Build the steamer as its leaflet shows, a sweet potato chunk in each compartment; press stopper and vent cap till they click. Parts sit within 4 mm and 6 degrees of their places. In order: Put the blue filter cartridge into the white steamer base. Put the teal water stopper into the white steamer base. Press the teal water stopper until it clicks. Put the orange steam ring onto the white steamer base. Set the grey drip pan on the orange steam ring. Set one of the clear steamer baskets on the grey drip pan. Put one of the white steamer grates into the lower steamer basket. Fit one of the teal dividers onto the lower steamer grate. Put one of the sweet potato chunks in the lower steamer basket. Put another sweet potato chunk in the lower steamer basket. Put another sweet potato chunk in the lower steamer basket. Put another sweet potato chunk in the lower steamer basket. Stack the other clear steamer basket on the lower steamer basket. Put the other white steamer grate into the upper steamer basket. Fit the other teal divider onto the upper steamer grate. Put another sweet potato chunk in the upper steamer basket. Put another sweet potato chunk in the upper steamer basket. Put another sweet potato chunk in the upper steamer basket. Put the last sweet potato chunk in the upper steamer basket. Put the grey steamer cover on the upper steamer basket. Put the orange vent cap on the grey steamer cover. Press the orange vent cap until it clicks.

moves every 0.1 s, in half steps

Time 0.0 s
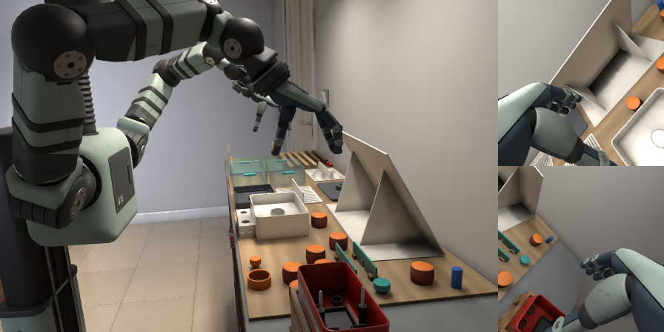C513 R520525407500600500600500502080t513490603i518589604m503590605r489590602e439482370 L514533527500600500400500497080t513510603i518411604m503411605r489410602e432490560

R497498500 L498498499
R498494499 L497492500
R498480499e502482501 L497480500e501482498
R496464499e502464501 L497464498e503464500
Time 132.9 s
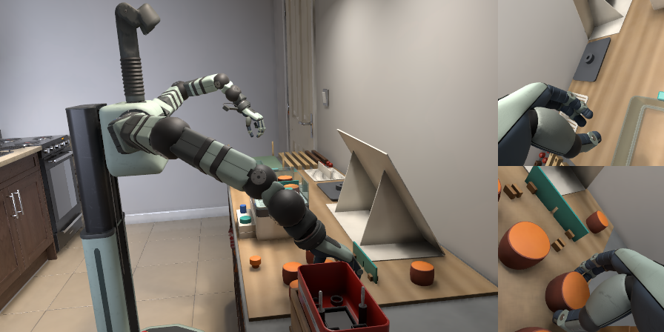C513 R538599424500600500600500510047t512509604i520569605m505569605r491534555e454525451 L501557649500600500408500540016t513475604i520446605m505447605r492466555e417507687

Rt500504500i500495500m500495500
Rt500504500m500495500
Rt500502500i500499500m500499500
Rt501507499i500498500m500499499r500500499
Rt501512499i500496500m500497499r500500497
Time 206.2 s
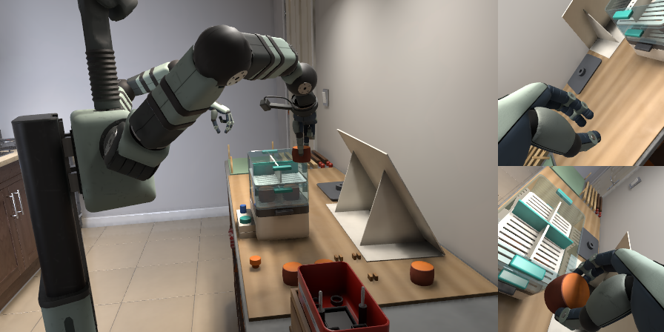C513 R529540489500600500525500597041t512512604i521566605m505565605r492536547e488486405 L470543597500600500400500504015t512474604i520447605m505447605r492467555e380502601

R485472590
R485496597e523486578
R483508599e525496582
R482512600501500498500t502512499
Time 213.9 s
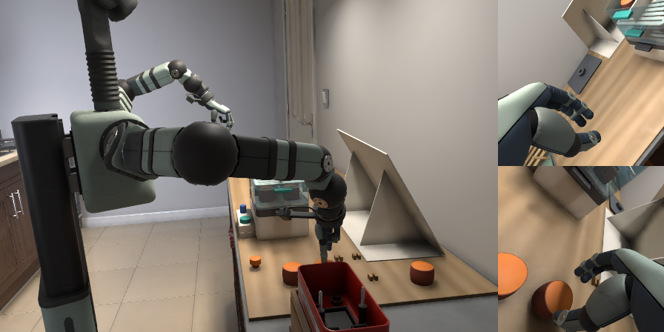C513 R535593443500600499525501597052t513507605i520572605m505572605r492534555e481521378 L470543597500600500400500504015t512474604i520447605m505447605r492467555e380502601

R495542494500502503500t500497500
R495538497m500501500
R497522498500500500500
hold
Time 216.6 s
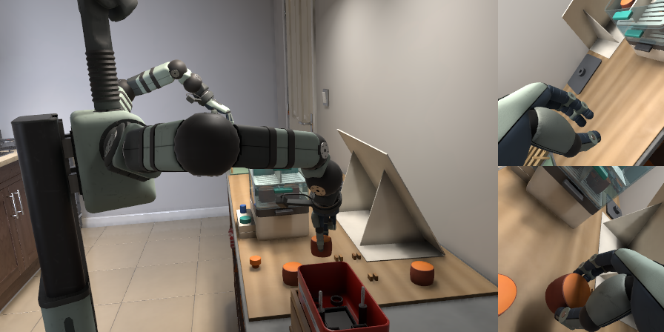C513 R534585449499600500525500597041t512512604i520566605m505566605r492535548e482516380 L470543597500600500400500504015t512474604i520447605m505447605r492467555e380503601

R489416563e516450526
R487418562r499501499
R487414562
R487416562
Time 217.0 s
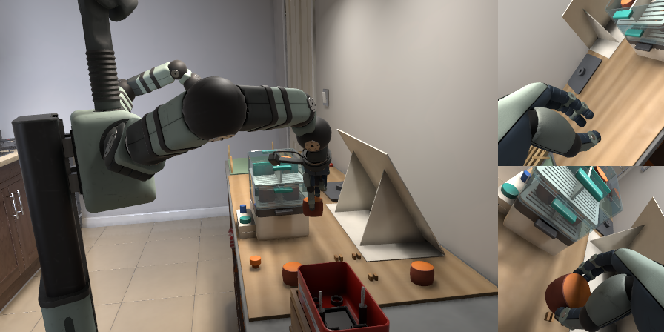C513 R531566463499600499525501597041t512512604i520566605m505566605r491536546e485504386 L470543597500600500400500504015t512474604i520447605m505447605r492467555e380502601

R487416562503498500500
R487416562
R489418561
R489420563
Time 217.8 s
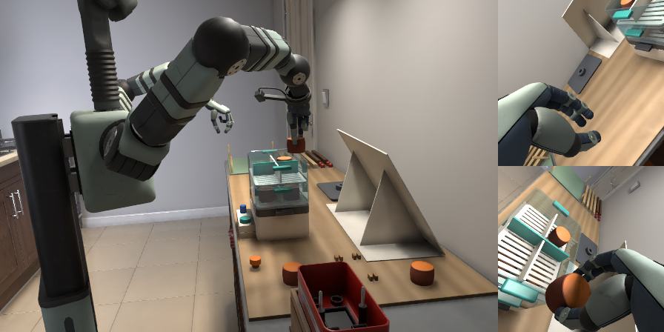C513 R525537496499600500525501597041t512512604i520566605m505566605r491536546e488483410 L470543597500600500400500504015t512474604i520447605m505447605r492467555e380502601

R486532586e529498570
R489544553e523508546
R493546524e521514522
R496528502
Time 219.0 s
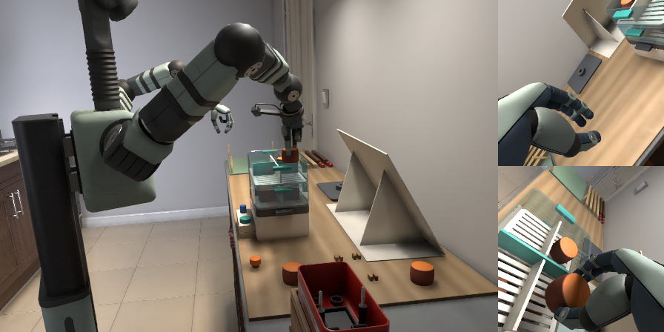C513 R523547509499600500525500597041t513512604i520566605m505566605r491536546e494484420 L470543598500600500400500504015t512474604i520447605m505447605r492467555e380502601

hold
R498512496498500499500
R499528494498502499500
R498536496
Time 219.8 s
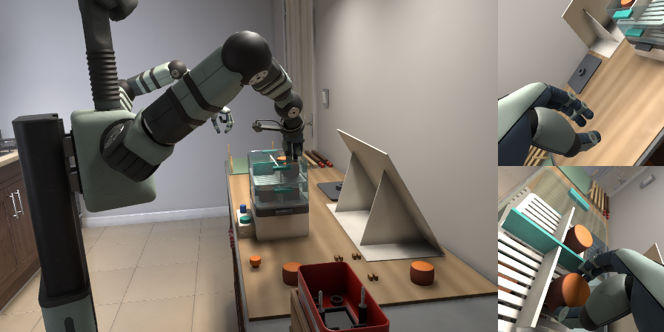C513 R524558509499600499525501597041t513512605i520566605m505566605r491536546e497488422 L470543598500600500400500504015t512474604i520447605m505447605r492467555e380502601

R497504498
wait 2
Rt500509499i500495499m500496499
Rt500503500i500498500m500499500
Rt500499500i500501500m500501500
hold
Ri500501500m500501500
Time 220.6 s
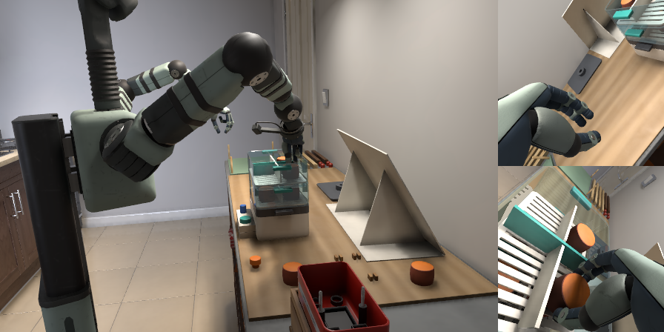C513 R524559509500600499525501597046t513510605i520568605m505568605r491536546e497488421 L470543598500600500400500504015t512474604i520447605m505447605r492467555e380502601

Rt500499500i500501500m500501500
Rt500497500i500503500m500503500
hold
R500494497r500499502
R500472497t499500500r500499504
R499446494r500500505
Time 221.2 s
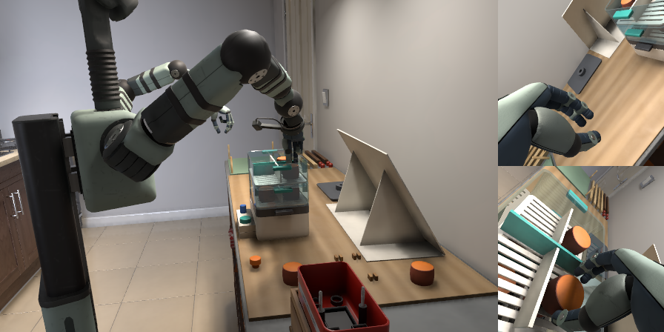C513 R524555509500600499525501597050t513508605i520570605m505570605r491535549e496487421 L470543598500600500400500504015t512474604i520447605m505447605r492467555e380502601

R495432477500498500500r501499505
R493432455500496500500r501499504
R491454427500494500500r500499504
R490482407500494500500e475520421
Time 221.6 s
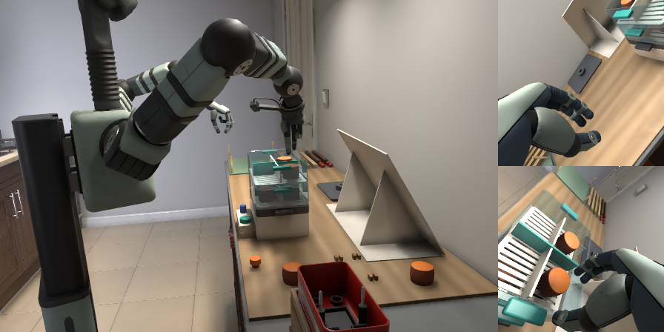C513 R522543497500600499522501598049t512508605i520570605m505570605r492534555e490483412 L470543598500600500400500504015t512474604i520447605m505447605r492467555e380502601

R490502400500494500500
R491518403500492500500
R492540415500492500500
R491560427500494500500
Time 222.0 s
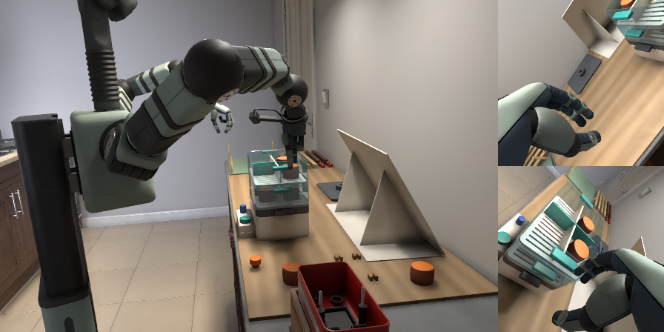C513 R521549477500600500517500599049t512508605i520570605m505570605r491534555e485493394 L470543597500600500400500504015t512474604i520447605m505447605r492467555e380502601

R492570433500496500500
R492574435498496499500e492572453
R492576435498496499500e493584455
R492574433499496502500e487590459
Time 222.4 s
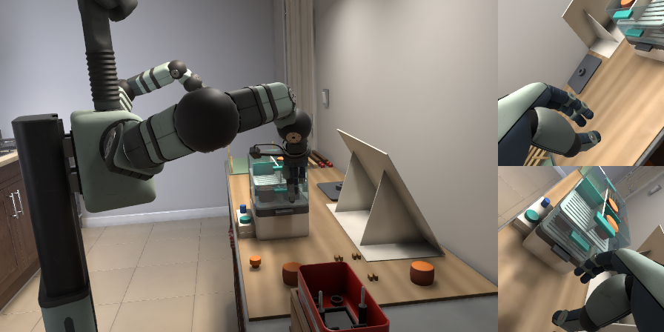C513 R520566462500600500513500599049t512508605i520570605m505570605r491534555e483509382 L470543597500600500400500504015t512474604i520447605m505447605r492467555e380502601

R492574433500494500500
R490576434498494499500
R491574437498496499500
R493570438500496500500
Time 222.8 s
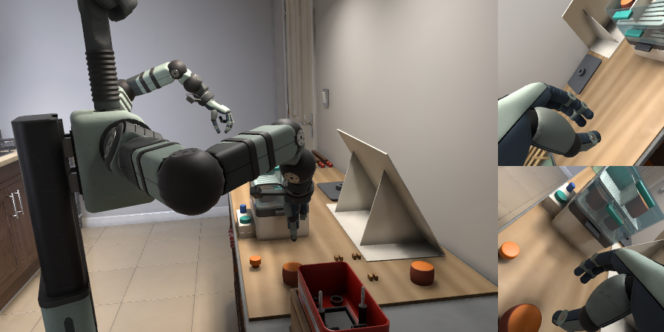C513 R518583448500600500509500600049t512508605i520570605m505570605r491534555e476529374 L470543597500600500400500504015t512474604i520447605m505447605r492467555e380502601

R492558450
R494542464498498499500
R495520479498498499500
hold
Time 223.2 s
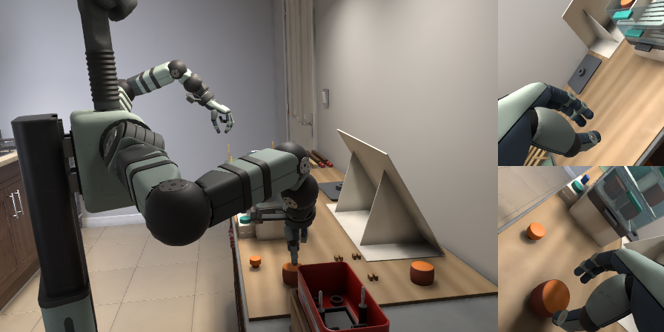C513 R518591441500600500508500600049t512508605i520570605m505570605r491534555e471539372 L470543597500600500400500504015t512474604i520447605m505447605r492467555e380502601

R497498500
hold
hold
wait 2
R499498502
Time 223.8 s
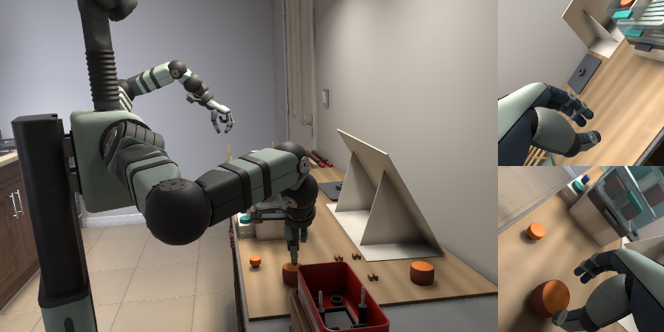C513 R518590442500600500508500600049t512508605i520570605m505570605r491534555e471539372 L470543597500600500400500504015t512474604i520447605m505447605r492467555e380502601

hold
R497498500
hold
hold
R495518497499500502500t500497500i500503500m500504500
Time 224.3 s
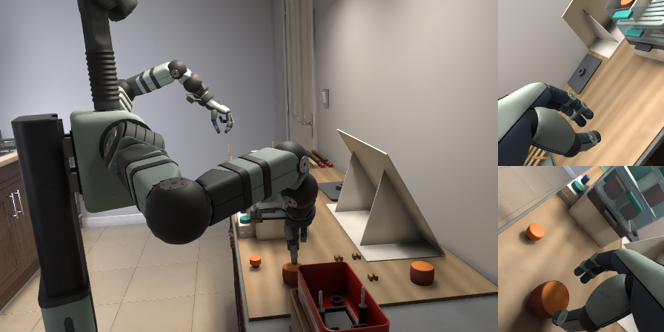C513 R518591442500600500508500600050t512508605i520571605m505570605r491534555e472539372 L470543597500600500400500504015t512474604i520447605m505447605r492467555e380502601

R493538495
R495542497
R497536498m500501500
R497522498
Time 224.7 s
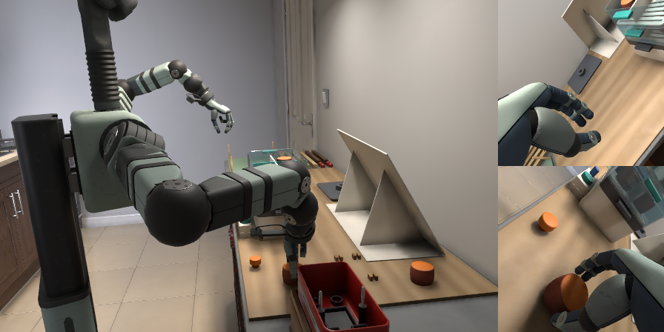C513 R517600441499600500507500600055t512505605i520573605m505574605r491534555e471539372 L470543597500600500400500504015t512474604i520447605m505447605r492467555e380502601

hold
hold
hold
Rt500503500i500496500m500496500
Rt500506500i500495500m500493500
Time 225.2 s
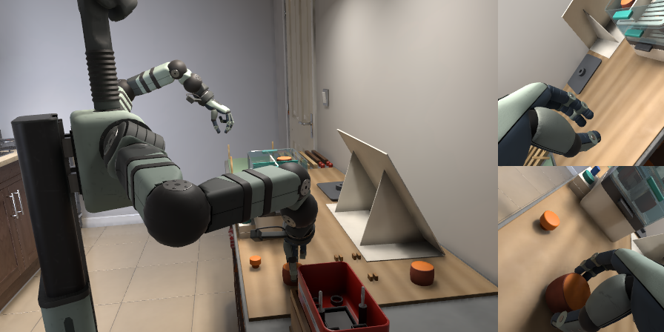C513 R517600441500600500507500600052t512507605i520571605m505572605r491534555e471540372 L470543597500600500400500504015t512474604i520447605m505447605r492467555e380502601

Rt500509500i500495500m500495500
Rt500504500i500495500m500495500
Rt500504500i500495500m500495500
Rt500502500i500499500m500498500
Rt501508499i499498500m500498499r500500498
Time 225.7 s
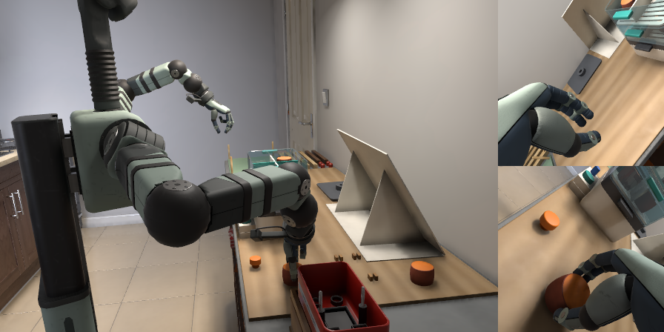C513 R517600441500600500507500600043t512511605i520566605m505567606r491534555e471540372 L470543597500600500400500504015t512474604i520447605m505447605r492467555e380502601

Rt501512498i499497499m500496498
Rr500500497
Rt500511498i500493499m500493499
Rr500500498
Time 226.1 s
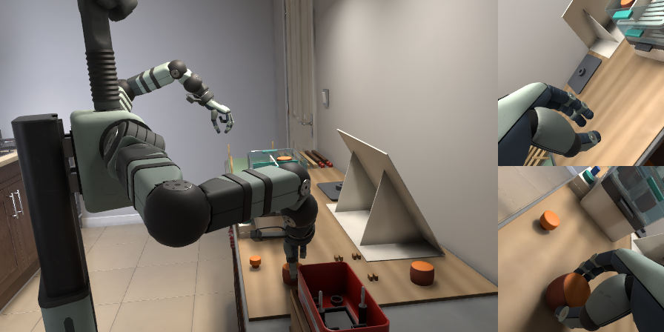C513 R517600441500600500507500600041t513513604i520567605m505567605r491534552e471540372 L470543597500600500400500504015t512474604i520447605m505447605r492467555e380502601

Rr500500498
Ri499494500r500500498
R498482503
R497454508t500512499r500501498
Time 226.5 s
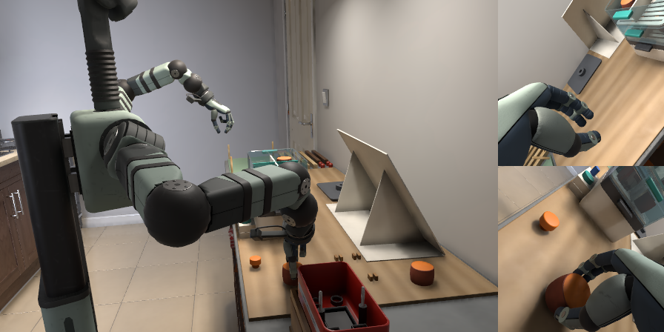C513 R517599441500600500508500600041t513512604i520566605m505566605r491534550e471539372 L470543597500600500400500504015t512474604i520447605m505447605r492467555e380502601

R497430522500502500500
R494418543
R491412557500502500500r500501498
R488412565500504500500
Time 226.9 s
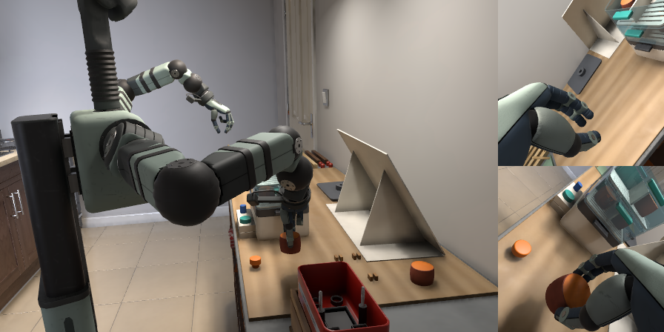C513 R516582450500600499509501600041t512512605i520566605m505566605r491535548e476531374 L470543597500600500400500504015t512474604i520447605m505447605r492467555e380502601

R487414567503504500500
R489414563503504500500e527428527
R487416562
R489416563500502500500
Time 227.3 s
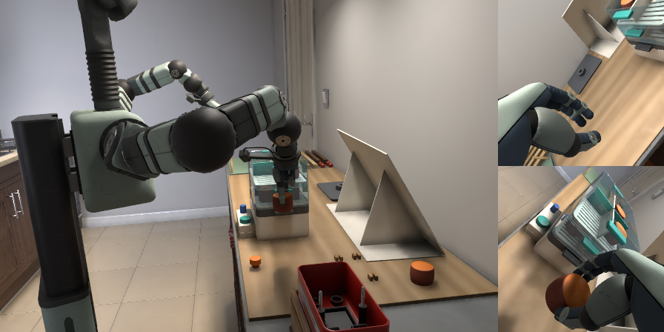C513 R513563464500600500512500599041t512512605i520566606m505566605r491536547e482513380 L470543597500600500400500504015t512474604i520447605m505447605r492467555e380502601

R491414565501504498500
R488414565503504500500
R488418565503504500500
R487422570
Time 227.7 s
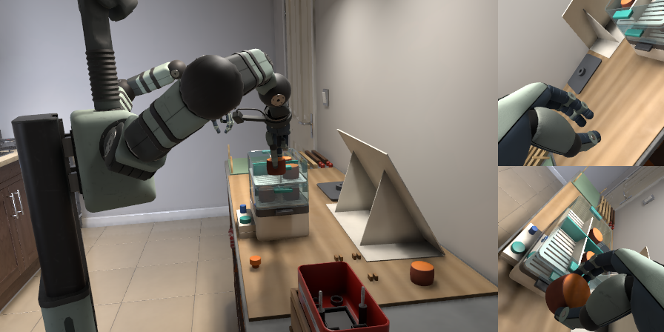C513 R511545479500600500515500599041t512512605i520566606m505566605r491536547e485496390 L470543597500600500400500504015t512474604i520447605m505447605r492467555e380502601

R486440578500504500500
R485468593500506500500
R484488602503506500500
R483498603503506500500
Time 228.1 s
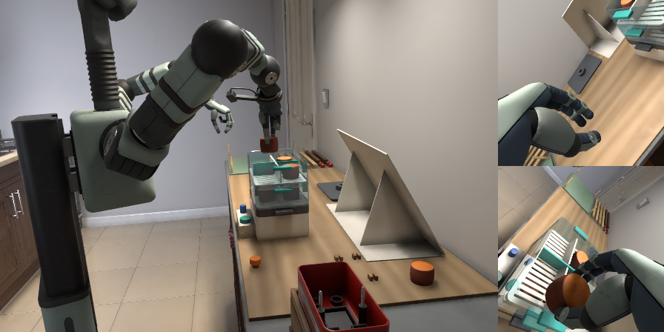C513 R508536499501600500519500598041t512512605i520566606m505566605r491536547e488483407 L470543598500600500400500504015t512474604i520447605m505447605r492467555e380502601

R483502603501506498500
R483502603501506498500
R483508596503506500500
R485522590503504500500
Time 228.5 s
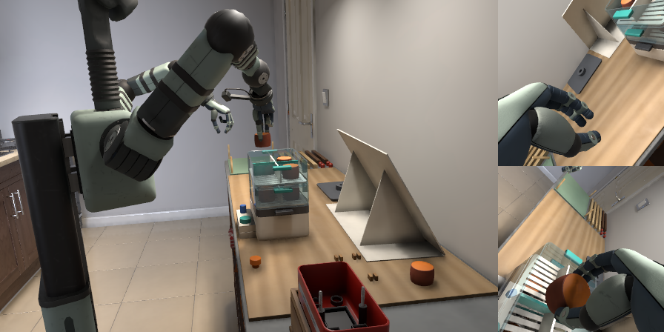C513 R504538523501600500523500597041t512512605i520566606m505566605r491536547e490477430 L470543598500600500400500504015t512474604i520447605m505447605r492467555e380502601

R489536563501504498500
R496548527501502498500
R499540502
R499518494
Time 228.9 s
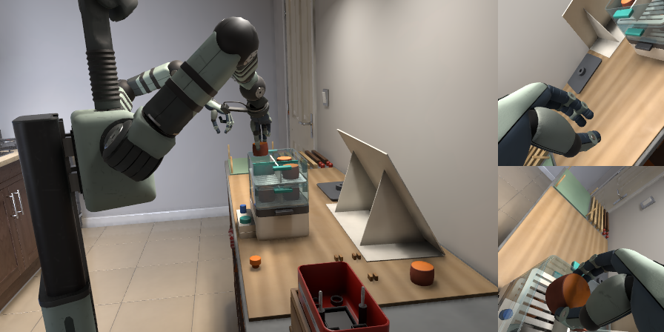C513 R503547532501600500524499597041t512512605i520566606m505566605r491536547e492479440 L470543598500600500400500504015t512474604i520447605m505447605r492467555e380502601

hold
hold
hold
R500514497502502501500
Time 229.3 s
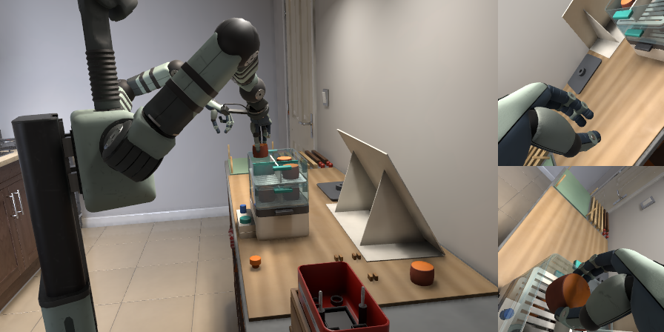C513 R503547532502600501524499597041t512512605i520566606m505566605r491536547e493479440 L470543598500600500400500504015t512474604i520447605m505447605r492467555e380502601

R501528496
R501534496
R500536497
R498536499
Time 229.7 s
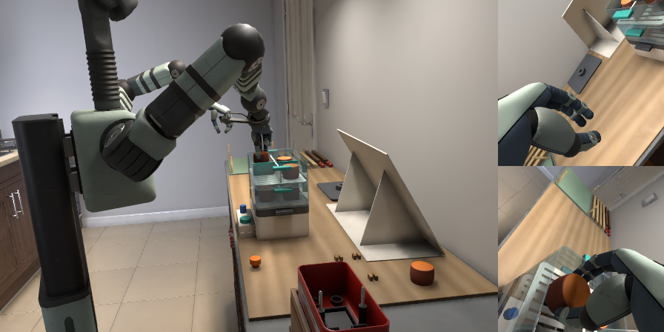C513 R503555532501600501525499597041t512512605i520566606m505566605r491536547e495482441 L470543598500600500400500504015t512474604i520447605m505447605r492467555e380502601

R498530499
R498516496
R498504496
Rt502512498
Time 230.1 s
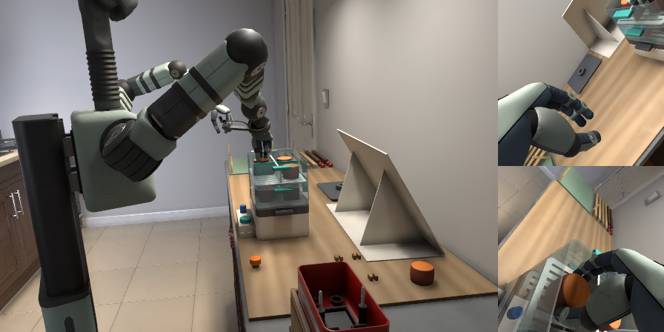C513 R503559532501600501525498597041t512512605i520566606m505567605r491536547e496484442 L470543598500600500400500504015t512474604i520447605m505447605r492467555e380502601

hold
Rt501509499i500496499m500495499
Rt500503500i500499500m500498500
Rt499500500i500501500m500501500
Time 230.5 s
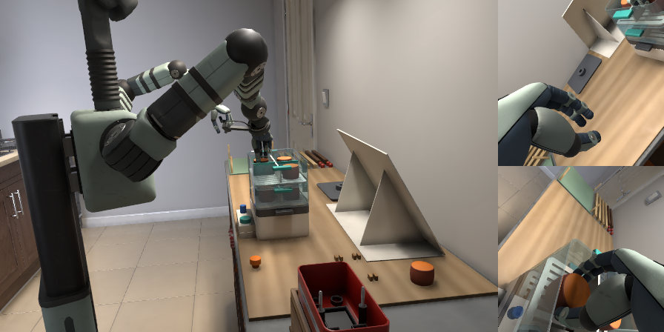C513 R503559532501600501525499597042t513512604i520566605m505567605r491536547e496484442 L470543598500600500400500504015t512474604i520447605m505447605r492467555e380502601

Rt499499500
Ri500501500m500501500
Rt500499500m500501500
Rt500497500i500503500m500503500
Rt500497500
R500494497m500501500r500499502
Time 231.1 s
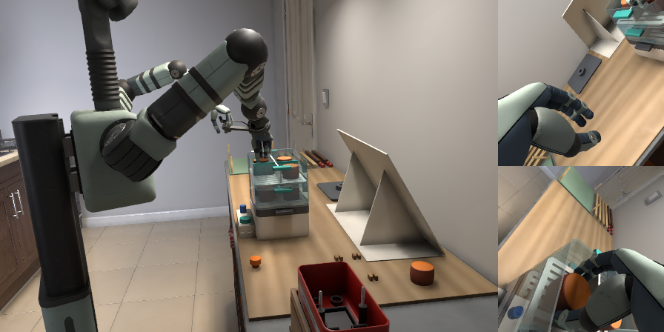C513 R503559532501600501525499597049t512508605i520570605m505571605r491536547e496484442 L470543598500600500400500504015t512474604i520447605m505447605r492467555e380502601

R500470497r500499504e497496493
R501440496t501500500r500499504
R505418489500502500500r500499505
R513410478500504500500r500499504
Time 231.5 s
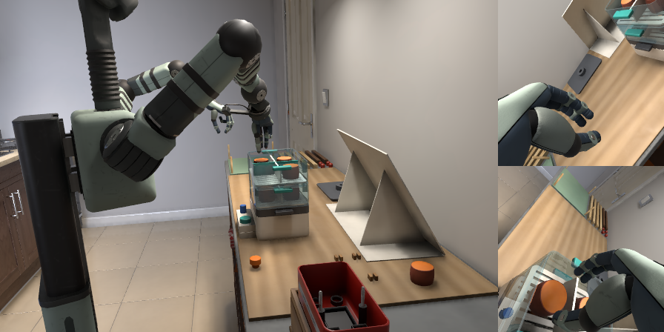C513 R504545531501600501526499596050t513508605i520570605m505570605r491534553e493480439 L470543598500600500400500504015t512474604i520447605m505447605r492467555e380502601

R537434452500508500500r500499503
R557462430500514500500
R568478418500516500500r500500501
R569482417500516500500
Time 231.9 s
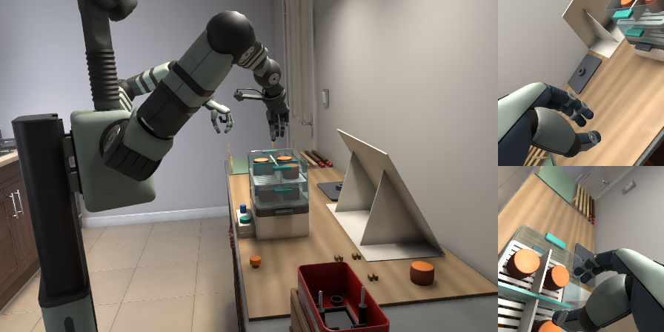C513 R517537516501600501536498593050t513508605i520570605m505570605r491534555e490478427 L470543598500600500400500504015t512474604i520447605m505447605r492467555e380502601

R567484417499516502500e498516447
R564482420499516502500e499516453
R565482419498516499500
R565482419498516499500
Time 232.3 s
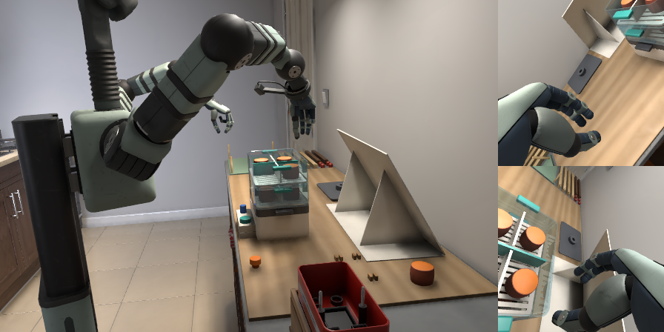C513 R532533499501600501547499588050t513508605i520570605m505570605r491534555e489481415 L470543598500600500400500504015t512474604i520447605m505447605r492467555e380502601

R565484419500516500500
R567484420500518500500
R567482420498518499500
R565482419498516499500
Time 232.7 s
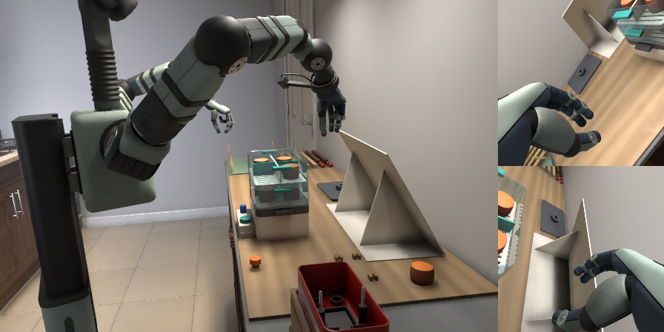C513 R548529481501600501558499581050t513508605i520570605m505570605r491534555e488482409 L470543597500600500400500504015t512474604i520447605m505447605r492467555e380502601

R565482419500516500500
R565484419499516502500
R567486420497516500500
R567492420498516499500
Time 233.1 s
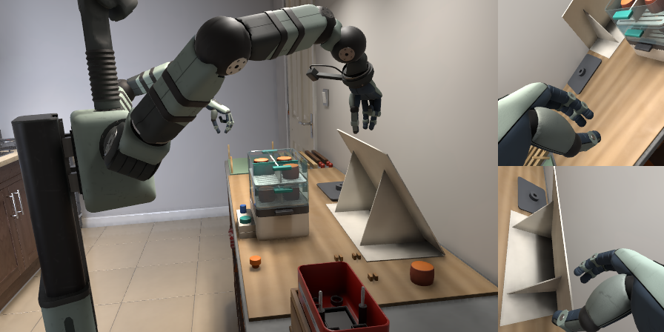C513 R563526463500600500568500573050t513508605i520570605m505570605r491534555e488483409 L470543597500600500400500504015t512474604i520447605m505447605r492467555e380502601

R562508424498516499500
R558528429498516499500
R545558444500512500500e527540493
R533584457500510500500
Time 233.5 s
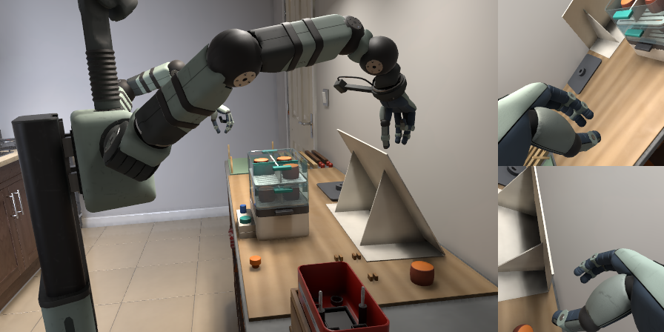C513 R575535450500600500575500566050t513508605i520570605m505570605r491534555e492488409 L470543598500600500400500504015t512474604i520447605m505447605r492467555e380502601

R524596466
R519598474500506497500
R516598474501506498500
R516598474500506500500
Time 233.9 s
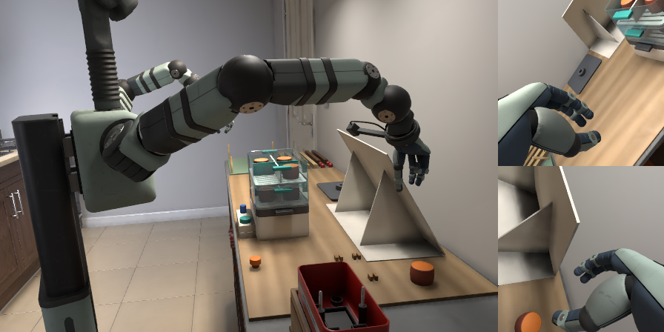C513 R580557444500600500578500563050t513508605i520570605m505570605r491534555e496498404 L470543597500600500400500504015t512474604i520447605m505447605r492467555e380502601

R517600476498506499500
R517598476
R516598474500504500500
R516592474500506500500
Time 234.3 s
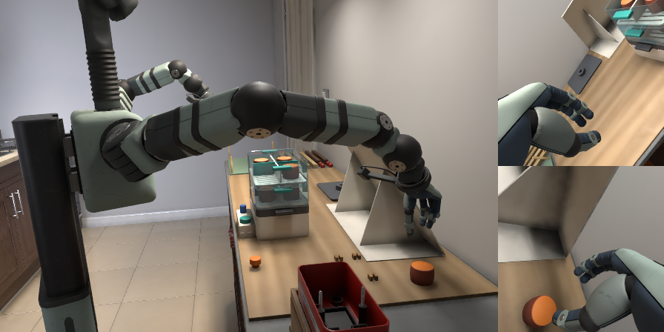C513 R585580439500600500580501560050t513508605i520570605m505570605r491534555e501509404 L470543597500600500400500504015t512474604i520447605m505447605r492467555e380502601

R512578479
R508556486501504498500
R503528492
hold
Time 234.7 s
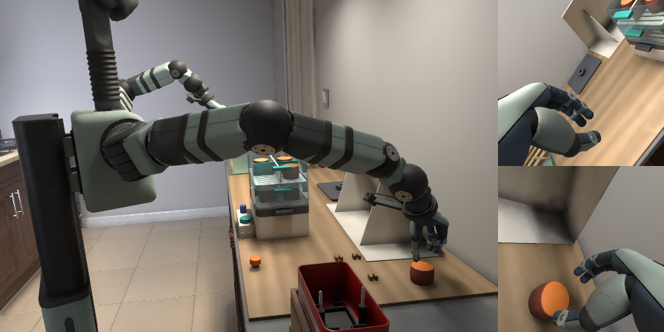C513 R587590436500600500581500558050t513508605i520570605m505570605r491534555e503516406 L471543597500600500400500504015t512474604i520447605m505447605r492467555e380502601

R497498500
hold
hold
hold
R494518498t500497500i500503500m500503500
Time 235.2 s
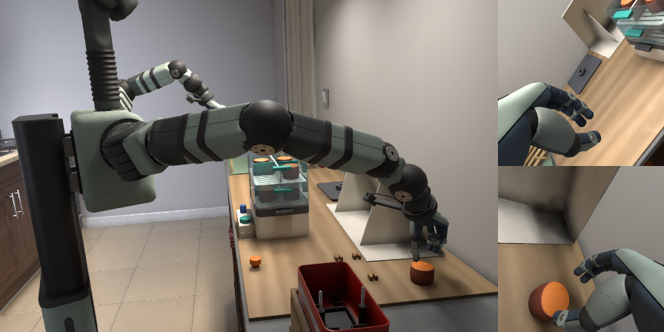C513 R587590436500600500581500558050t513508605i520570605m505570605r491534555e503516406 L470543597500600500400500504015t512474604i520447605m505447605r492467555e380502601

R490536497499500502500
R492540497
R497536498
R498522499
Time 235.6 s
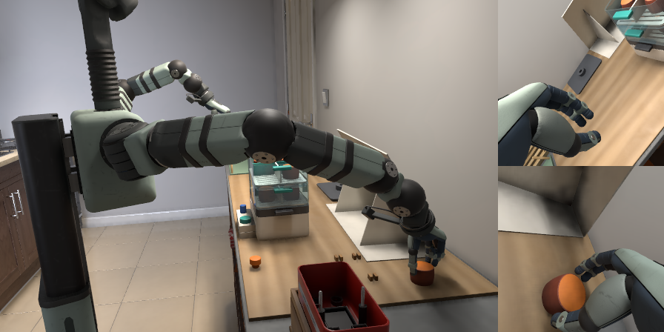C513 R586599436499600500581501558055t513505605i520573605m505573605r491534555e504520406 L470543597500600500400500504015t512474604i520447605m505447605r492467555e380502601

hold
hold
hold
R496498499
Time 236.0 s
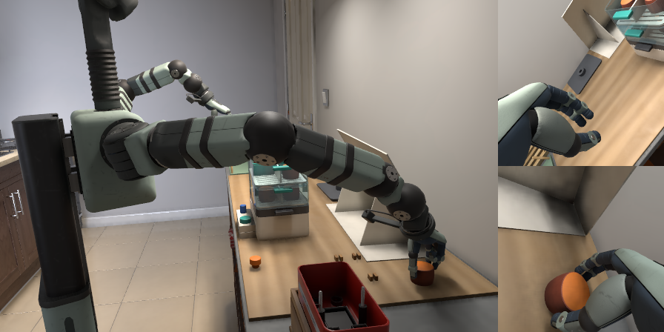C513 R586600436499600500581501558055t512505605i520573605m505573605r491534555e505521407 L470543597500600500400500504015t512474604i520447605m505447605r492467555e380502601

Rt500502500i500499500m500498500
Rt500505500i500495500m500495500
Rt500505500i500492500m500495500
Rt500505500i500495500m500495500
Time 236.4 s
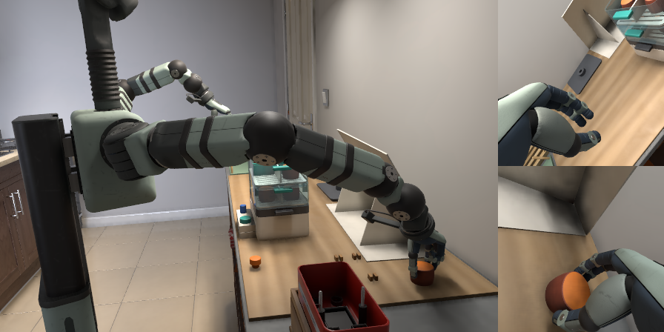C513 R586600436499600500581501558047t513509605i520569606m505569605r491534555e504521406 L470543597500600500400500504015t512474604i520447605m505447605r492467555e380502601

Rt500504500i500495500m500495500
Rt500501500i500499500m500499500
Rt500504500i499497500m500499500
Rt501509499i499496499m500497499r500500498
Rt501512499i499494499m500495499
Rr500500497
Rt500512498i500493499m500494498
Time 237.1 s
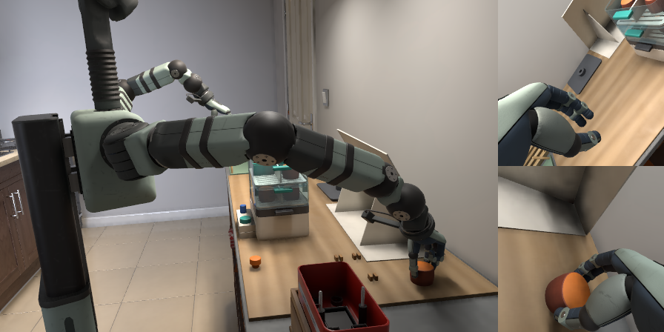C513 R586600436499600500581501558042t513511605i520566605m505566605r491534553e504521406 L470543597500600500400500504015t512474604i520447605m505447605r492467555e380502601

Rr500500498
Rm500494499r500500498
R497494500r500500498
R490472503500498500500e493490490
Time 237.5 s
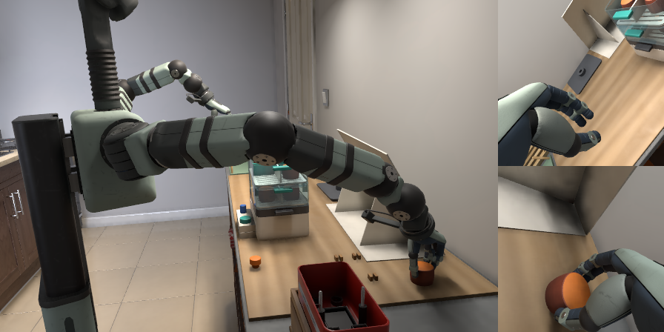C513 R586599436499600500581501558042t512511604i521566605m506566605r491534550e504521406 L470543597500600500400500504015t512474604i520447605m505447605r492467555e380502601

R481446506500496500500t501512499r500501498
R455436515501492498500
R431438524500488500500
R417442530500486500500r500501498
